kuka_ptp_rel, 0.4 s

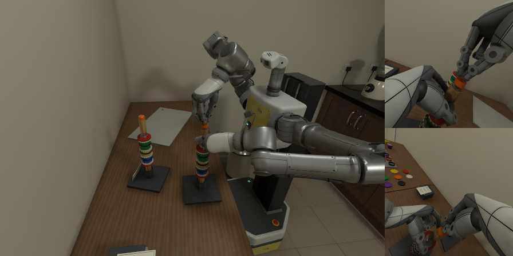R joints 139 21 -83 89 101 -75 83, 497 250 375, 0 0 -100, 96 29 0, 0, tips 18 46 135, 26 56 136, 7 56 135, -11 44 68. L joints 91 113 -92 128 -40 16 -147, 498 245 292, 13 -87 -47, -99 -15 0, 11, tips 17 -32 122, 18 -69 123, 7 -49 67, -11 -47 60. Torso joints 562. Base. Camera 691 834 710, -21 -83 -52, -97 23 2

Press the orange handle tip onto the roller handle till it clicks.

R: PTP_REL {A1 -0.28, A2 0.00, A3 -0.18, A4 0.48, A5 -0.38, A6 0.28, A7 0.40}
L: PTP_REL {A1 0.00, A2 0.02, A3 -0.02, A4 0.01, A5 0.05, A6 0.00, A7 -0.07}
L: GRIP(0.0)
L: SET_thumb({thumb_x 0.0, thumb_y -4.0, thumb_z -0.8})
L: SET_index({index_x 0.5, index_y 3.4, index_z -0.8})
